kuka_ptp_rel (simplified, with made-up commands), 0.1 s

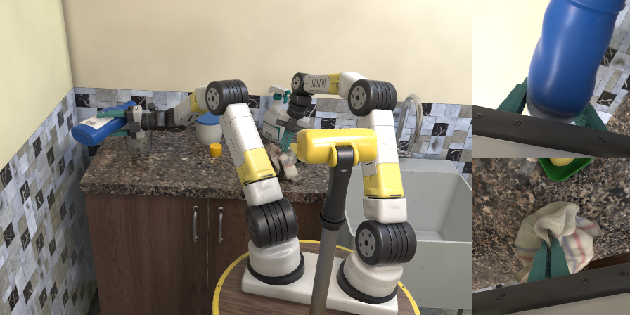R joints -30 36 5 79 2 68 34, 555 191 102, -9 20 -98, -1 -98 -20, 4. L joints 30 37 -22 88 -103 61 -131, 412 827 181, -29 95 -6, 10 -4 -99, 61. Camera -1008 35 947, 85 18 -49, 23 -97 4

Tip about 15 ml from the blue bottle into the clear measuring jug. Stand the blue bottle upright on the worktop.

R: PTP_REL {A1 -0.84, A2 0.26, A3 -1.19, A4 1.31, A5 -2.10, A6 -1.37, A7 0.65}
R: GRIP(1.2)
L: GRIP(53.4)
